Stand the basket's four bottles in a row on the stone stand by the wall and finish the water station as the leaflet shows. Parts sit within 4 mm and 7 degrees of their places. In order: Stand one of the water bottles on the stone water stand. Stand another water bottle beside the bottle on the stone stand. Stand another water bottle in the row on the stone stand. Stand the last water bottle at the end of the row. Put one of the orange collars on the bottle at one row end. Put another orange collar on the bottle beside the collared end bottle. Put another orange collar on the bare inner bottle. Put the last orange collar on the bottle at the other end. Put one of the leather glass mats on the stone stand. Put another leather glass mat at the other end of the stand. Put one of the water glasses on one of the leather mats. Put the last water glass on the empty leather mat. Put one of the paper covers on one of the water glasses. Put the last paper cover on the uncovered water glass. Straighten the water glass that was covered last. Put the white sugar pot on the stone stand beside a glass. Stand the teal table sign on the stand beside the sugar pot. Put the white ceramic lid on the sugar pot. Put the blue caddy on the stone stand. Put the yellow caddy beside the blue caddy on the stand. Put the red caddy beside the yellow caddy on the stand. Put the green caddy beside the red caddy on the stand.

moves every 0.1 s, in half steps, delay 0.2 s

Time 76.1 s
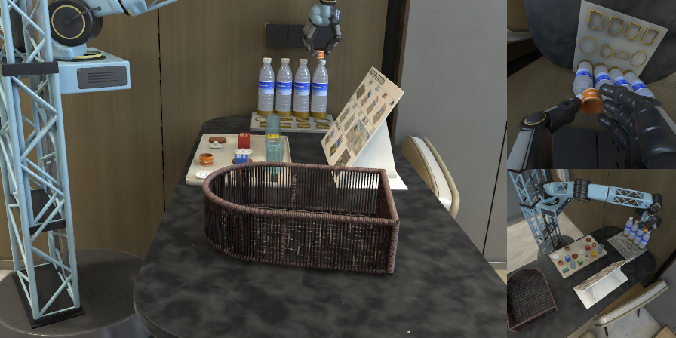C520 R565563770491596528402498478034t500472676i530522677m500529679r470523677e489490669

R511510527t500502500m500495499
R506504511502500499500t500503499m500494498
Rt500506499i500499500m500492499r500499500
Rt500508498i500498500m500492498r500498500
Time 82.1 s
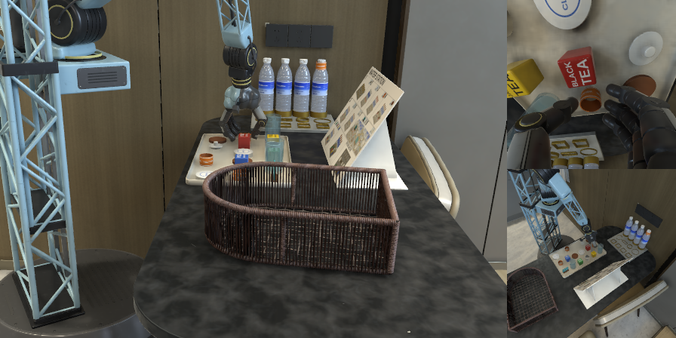C520 R495623687506596529403498526042t500466676i530532678m500532678r470532678e466454621

R500502500t500501500i500501500m500499500r500499500
Rt500503499i500499500m500498500r500499500
Rt500507498i500498499m500496499r500497499
Rt500509497i500496499m500495498
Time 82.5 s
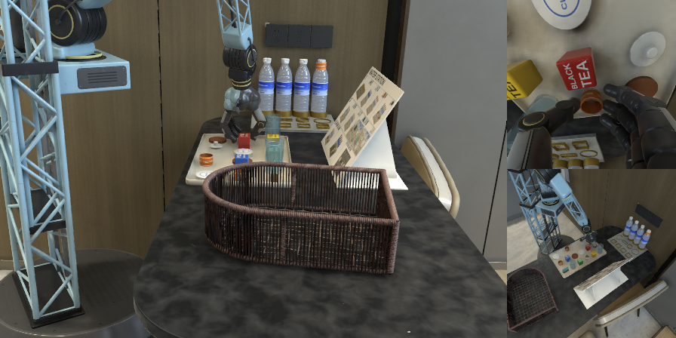C520 R495624687506596529403498526036t500469676i530529678m500529678r470528678e466454622

Rt500508498r500497499
R500496500t500507498i500497499m500492498r500497499
R500474500t500506499i500498500
R500450500i500498500r500498500
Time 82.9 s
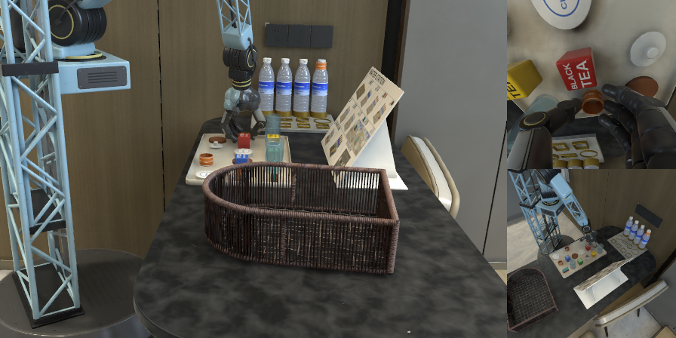C520 R495623687506596529404498526034t500473675i530525677m500530678r470524677e466454622

R503428508m500490498
R512416519500496500500r500499500
R528406542500492500500t500507498i500499500r500498500
R541404562501488502500
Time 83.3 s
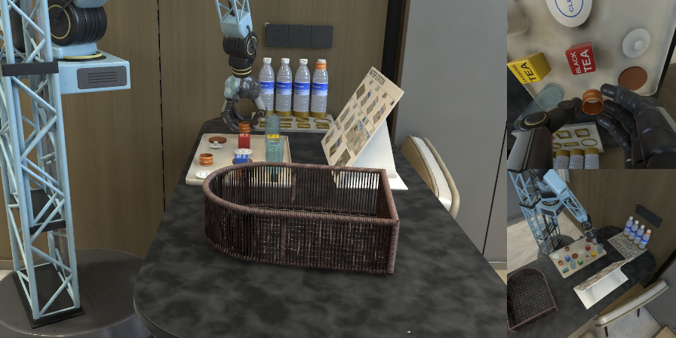C520 R496610689506596528403499525034t500473675i530523677m500530678r470523677e457448613

R551410579501484502500
R558420587501480502500
R561428595501480502500
R563432600501482502500t500506499
